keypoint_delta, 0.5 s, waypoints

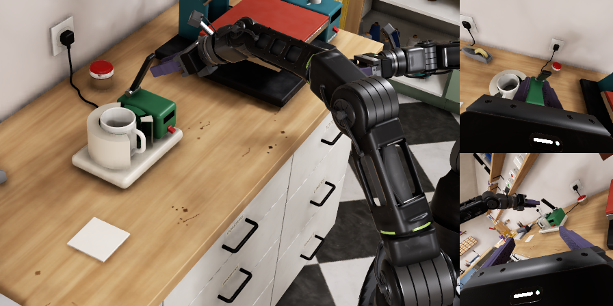R 289 979 1504, -96 7 -28, -23 43 88, 110. L -90 942 1443, -69 59 42, 52 0 85, 32. Camera 2062, 4 63 77, 100 -6 0

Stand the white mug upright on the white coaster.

R499500500500501501501501501 L487594400515524487519525494
